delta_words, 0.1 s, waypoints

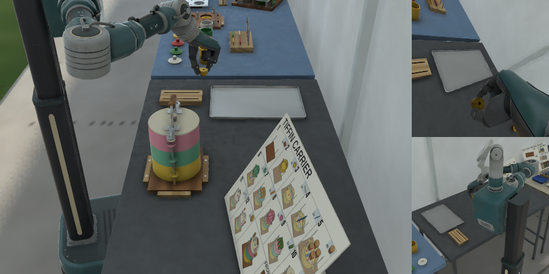R -17 635 1258, -2 100 -2, 81 3 58, 11, tips 16 28 124, 16 64 125, 7 45 62, -10 43 56, -22 42 51. Base. Camera 867, -1 58 82, 100 1 0

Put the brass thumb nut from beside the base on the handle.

R left 9 up 9 near 23 ccw 5 close 11t501514496i502485496m500500501r500501500l501500500 B500500500
